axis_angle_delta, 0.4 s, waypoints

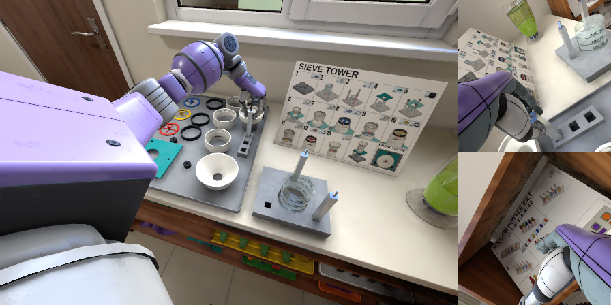R 264 -315 94, 98 21 0, 21 -98 0, 96, tips 15 -12 123, 21 106 124, 4 106 125, -13 107 122. L 557 424 129, 0 0 -100, -53 85 1, 14, tips 15 -31 125, 23 -60 126, 7 -59 126, -10 -40 66. Base. Head 50 46. Camera 149 61 499, 45 53 -72, 76 -65 0

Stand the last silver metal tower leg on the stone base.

right thumb: 0.0 0.0 0.0; index: 0.0 0.0 0.0; middle: 0.0 0.0 0.0; ring: 0.0 0.0 0.0
left position: 0.0 0.0 0.0; gripper: 0.0; thumb: 0.0 -1.2 -0.4; index: -0.1 0.4 -0.2; middle: -0.1 0.6 -0.3; ring: 0.0 0.0 -0.3
